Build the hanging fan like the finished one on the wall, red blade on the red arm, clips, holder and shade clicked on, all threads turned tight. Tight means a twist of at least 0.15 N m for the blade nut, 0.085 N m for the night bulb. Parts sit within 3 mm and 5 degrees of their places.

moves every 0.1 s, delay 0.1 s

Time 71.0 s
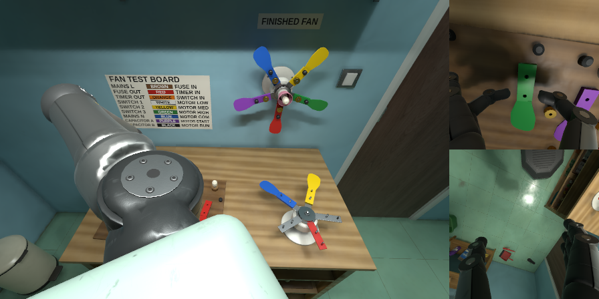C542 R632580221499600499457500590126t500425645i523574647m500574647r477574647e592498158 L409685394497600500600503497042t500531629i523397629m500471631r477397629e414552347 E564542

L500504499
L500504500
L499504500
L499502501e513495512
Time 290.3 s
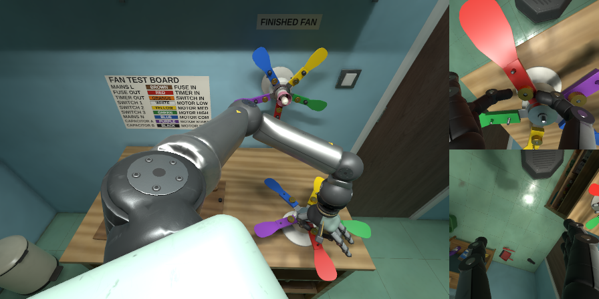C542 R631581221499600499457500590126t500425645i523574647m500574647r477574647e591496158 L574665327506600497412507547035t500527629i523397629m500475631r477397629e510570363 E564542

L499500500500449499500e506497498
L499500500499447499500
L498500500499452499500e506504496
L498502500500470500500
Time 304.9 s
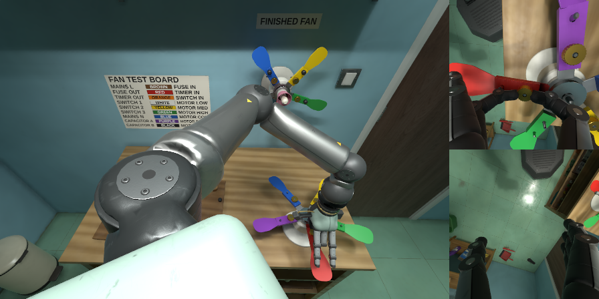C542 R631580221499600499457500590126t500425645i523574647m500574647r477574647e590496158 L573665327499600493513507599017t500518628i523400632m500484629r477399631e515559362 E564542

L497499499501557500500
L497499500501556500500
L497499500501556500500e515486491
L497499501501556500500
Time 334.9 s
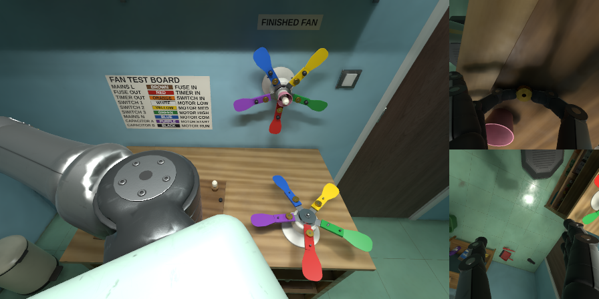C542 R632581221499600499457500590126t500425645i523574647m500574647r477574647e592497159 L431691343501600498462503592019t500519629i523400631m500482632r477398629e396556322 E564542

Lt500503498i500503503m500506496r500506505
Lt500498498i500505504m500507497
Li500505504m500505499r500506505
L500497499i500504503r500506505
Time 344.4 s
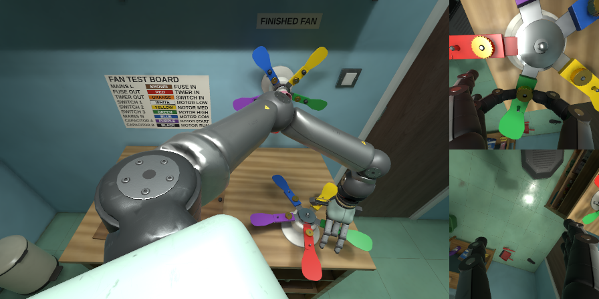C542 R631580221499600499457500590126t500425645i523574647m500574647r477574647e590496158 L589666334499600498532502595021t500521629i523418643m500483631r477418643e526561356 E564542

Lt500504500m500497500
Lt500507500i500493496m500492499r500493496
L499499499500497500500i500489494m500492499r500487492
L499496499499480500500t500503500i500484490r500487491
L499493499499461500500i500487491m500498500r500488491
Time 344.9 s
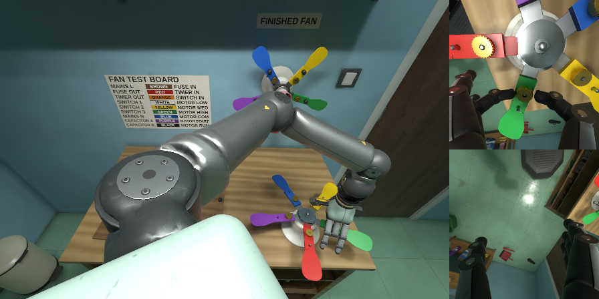C542 R631580221499600499457500590126t500425645i523574647m500574647r477574647e590496158 L589666334499600498531502595032t500526629i523413640m500477631r477412640e526561356 E564542

L499493500499452500500i500490493r500491493e495504502
L499496500499451499500i500494495r500493495
L500497500499451499500i500496497r500496497
L499498500499449499500
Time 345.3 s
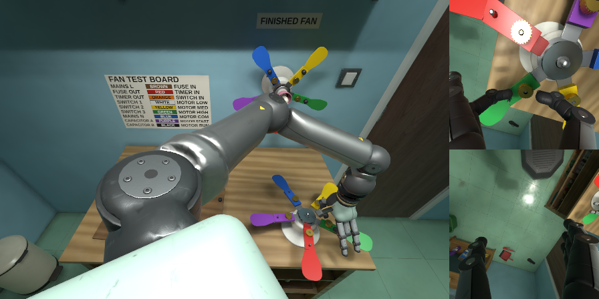C542 R631580221499600499457500590126t500425645i523574647m500574647r477574647e590496158 L589663334501600497467503594035t500527629i523399631m500475631r477399631e523563357 E564542

L499498501499450499500
L499498501499450499500
L499498500499450498500r500499499e498501501
L499498500499450498500e502496500
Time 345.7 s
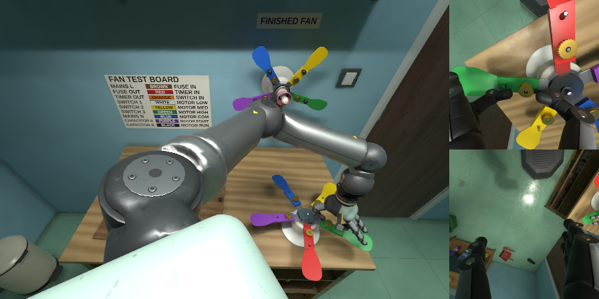C542 R631580221499600499457500590126t500425645i523574647m500574647r477574647e590496158 L589663335504600498411504545035t500527629i523397629m500475631r477399630e521568358 E564542

L499497501500450499500
L499498500500450499500r500498498e503499498
L498500500500450498500
L499501501500453498500e505504496
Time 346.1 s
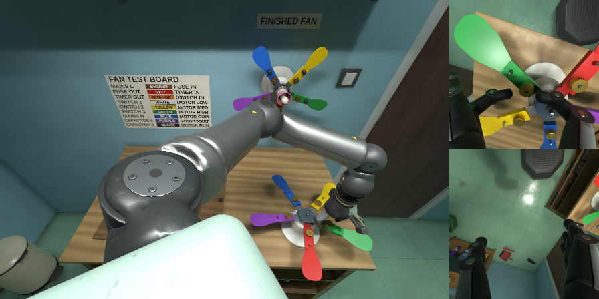C542 R631580221499600499457500590126t500425645i523574647m500574647r477574647e590496158 L589662335506600502404506472035t500527629i523397629m500475631r477399631e521567358 E564542

L498504500500470499500
L499504500500489500500
hold
hold
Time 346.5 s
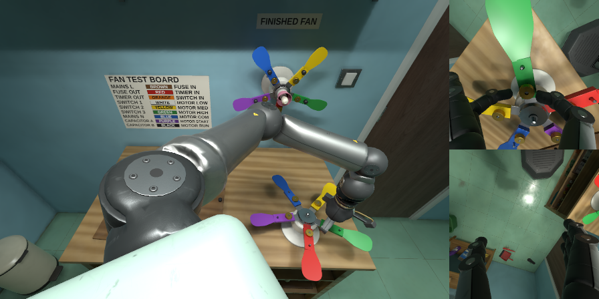C542 R631580221499600499457500590126t500425645i523574647m500574647r477574647e590496158 L589664336505600505427507432035t500527629i523397629m500475631r477399631e521569357 E564542

hold
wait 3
L498499499500501500500t500496500m500504500r500498498
L496499498t500493500m500507500
Lt500490500m500505500
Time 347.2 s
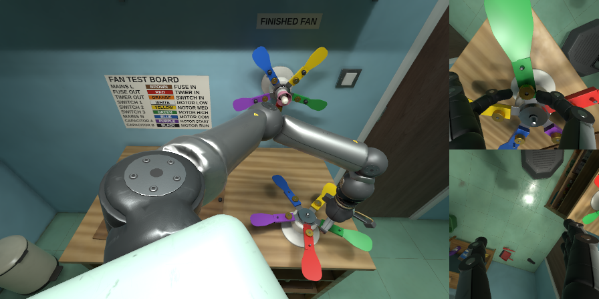C542 R631580221499600499457500590126t500425645i523574647m500574647r477574647e590496158 L589664336505600505426507433034t500527629i523397629m500475631r477399631e521569357 E564542

Lt500497500m500505500r500498498
Lt500498500m500505500
Lt500503499m500502499r500498498
Lt500498497i500502502m500508495r500500499
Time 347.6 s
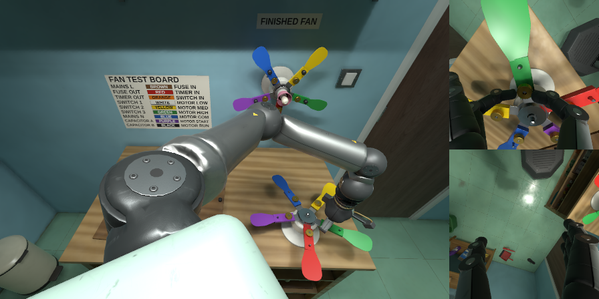C542 R631580221499600499457500590126t500425645i523574647m500574647r477574647e590496158 L588664336505600505426507433021t500521629i523397629m500482631r477400631e521569358 E564542

Lt500492494i500505504m500516490r500503502
Lt500492495i500507506r500505504
Lt500491496i500507505m500515493
Lt500490496i500506505m500516493r500501501
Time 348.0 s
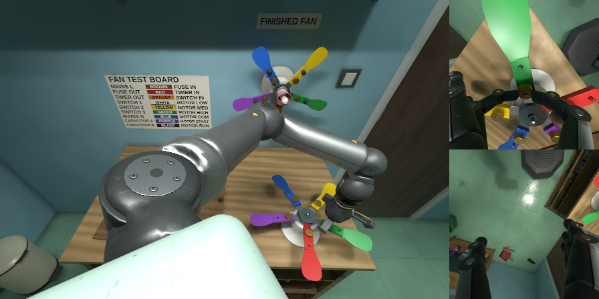C542 R631580221499600499457500590126t500425645i523574647m500574647r477574647e590496158 L588664336505600505426507433019t500520628i523402633m500484629r477406637e521569358 E564542

Li500506504m500516492
Li500493494m500517491r500495496
Lt500490495i500493494
Li500490492r500495496
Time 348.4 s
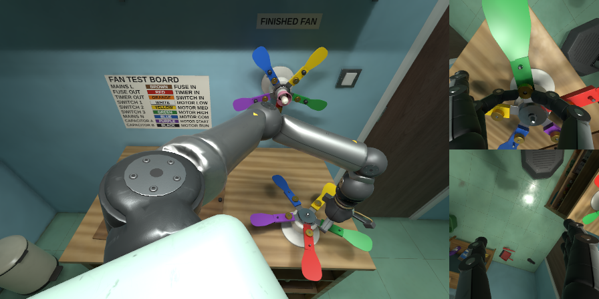C542 R631580221499600499457500590126t500425645i523574647m500574647r477574647e590496158 L589664336505600505426507433018t500520628i523405635m500484630r477406637e521569358 E564542

Li500494495r500495496
Lr500495496
Lr500495496
Lr500495496
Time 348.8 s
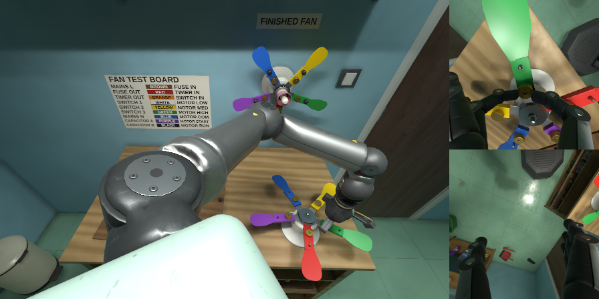C542 R631580221499600499457500590126t500425645i523574647m500574647r477574647e590496158 L589664336505600505426507433018t500520628i523397629m500484630r477402633e521569358 E564542

hold
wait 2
L499501499500524500500
L499501498500548500500
L499501498501557500500e499490503
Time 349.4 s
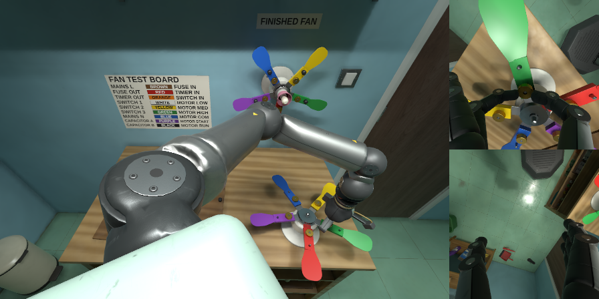C542 R631580221499600499457500590126t500425645i523574647m500574647r477574647e590496158 L589664336505600504418507444018t500520628i523397629m500484629r477399631e520568358 E564542

L498501497501557500500
L498501497501557501500
L497501497500557501500
L497500498500557500500e507489498
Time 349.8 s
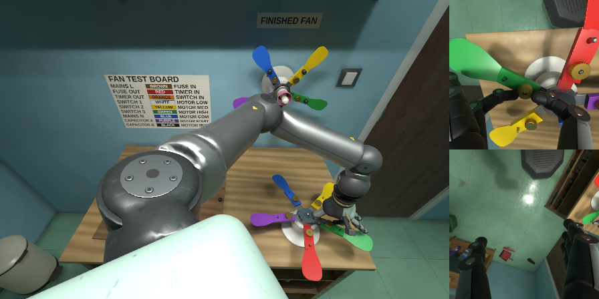C542 R631579221499600499457500590126t500425645i523574647m500574647r477574647e590496158 L589663335507600499403507525017t500519628i523397629m500485629r477399631e520564359 E564542

L497500499500557500500
L497500499501557500500
L497500499501558500500
L497500499501557501500e515488491
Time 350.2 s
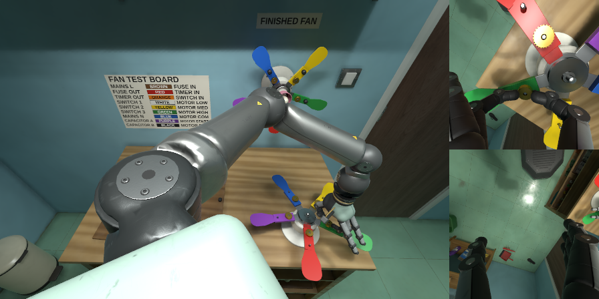C542 R631580221499600499457500590126t500425645i523574647m500574647r477574647e590496158 L588664334504600494455507589017t500520628i523397629m500485629r477399631e522559359 E564542

L497500499501557501500
L497500499501557500500
L497500500501557500500e515487490
L497500500501557501500
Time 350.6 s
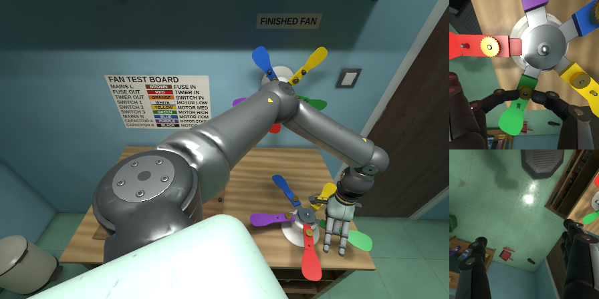C542 R631580221499600499457500590126t500425645i523574647m500574647r477574647e590496158 L588664334498600493537507592017t500520629i523397629m500486629r477399631e527554356 E564542

L497500500501558501500
L497500500501557501500e511496492
L497500500501557501500
L498500500500557501500e508498494
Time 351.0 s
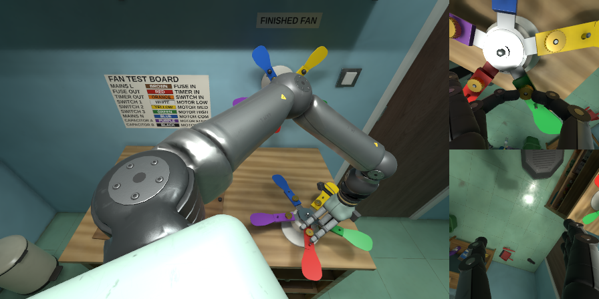C542 R631579221499600499457500590126t500425645i523574647m500574647r477574647e590496158 L587664335494600498594507533017t500520629i523397629m500486629r477399631e532548352 E564542

L498500500500557501500e506499495
L498500500501558500500e503501497
L498500499501557500500e501503499
L498500499501558501500e500501501
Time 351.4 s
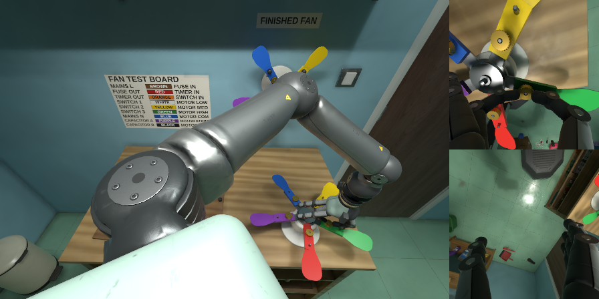C542 R631580221499600499457500590126t500425645i523574647m500574647r477574647e590496158 L588664335494600503587507451017t500520629i523397629m500486629r477399631e533547350 E564542

L498500499500557501500e500499500
L498500499501558501500
L498500499501554500500
L498500499500534500500
